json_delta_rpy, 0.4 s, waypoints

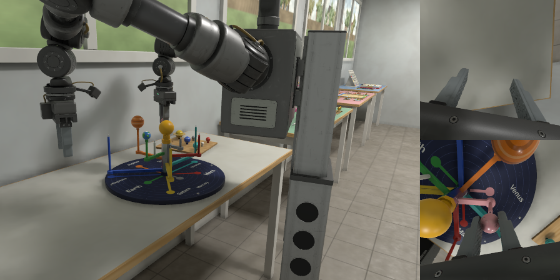R 446 -133 206, 0 0 -100, 74 -68 0, 25. L 474 371 231, 0 0 -100, -77 64 0, 65. Base. Camera -93 995 469, 29 -92 -26, -95 -30 3

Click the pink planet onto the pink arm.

{"right": {"position": {"x": -0.5, "y": -0.1, "z": -10.2}, "rotation": {"roll": 0.1, "pitch": -0.1, "yaw": 0.0}, "grip": 0.13}, "left": {"position": {"x": -0.3, "y": 0.0, "z": 0.2}}}
